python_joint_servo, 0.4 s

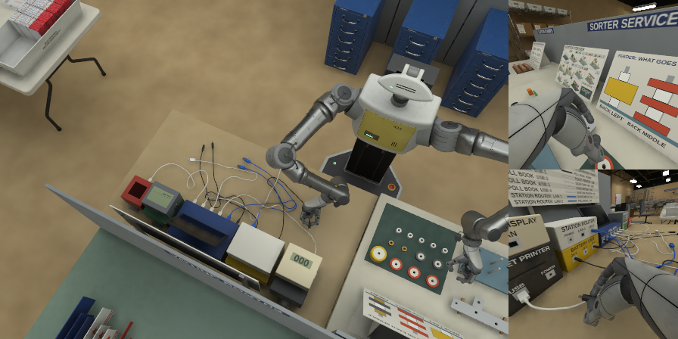R joints 87 37 -105 118 -141 98 13, 566 -137 43, 60 22 -77, 34 -94 0, 0, tips 18 40 122, 20 60 123, 7 47 69, -11 45 61. L joints 116 104 -123 121 -126 54 -55, 558 459 223, 46 -27 -85, -50 -87 0, 12, tips 16 -31 122, 18 -71 123, 7 -47 80, -11 -43 71. Torso joints 683. Base. Camera 1136 -30 1838, -36 -24 -90, -46 89 -5
right.servo_j([1.521, 0.649, -1.838, 2.061, -2.461, 1.713, 0.223])
right.gripper.move(0.000)
right.move_thumb(0.018, 0.040, 0.122)
right.move_index(0.020, 0.060, 0.123)
right.move_middle(0.007, 0.047, 0.069)
right.move_ring(-0.011, 0.045, 0.061)
left.servo_j([2.027, 1.822, -2.144, 2.115, -2.207, 0.949, -0.965])
left.gripper.move(0.012)
left.move_thumb(0.016, -0.031, 0.122)
left.move_index(0.018, -0.071, 0.123)
left.move_middle(0.007, -0.047, 0.080)
left.move_ring(-0.011, -0.043, 0.071)
torso.move(0.683)
base.move(0.000, 0.000, 0.000)

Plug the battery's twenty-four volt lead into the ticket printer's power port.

right.servo_j([1.498, 0.544, -1.729, 1.600, -2.285, 1.719, 0.140])
right.move_thumb(0.022, 0.073, 0.103)
right.move_index(0.026, 0.031, 0.100)
right.move_middle(0.007, 0.049, 0.067)
right.move_ring(-0.011, 0.047, 0.060)
left.servo_j([2.028, 1.823, -2.144, 2.117, -2.208, 0.950, -0.965])
left.move_thumb(0.017, -0.031, 0.122)
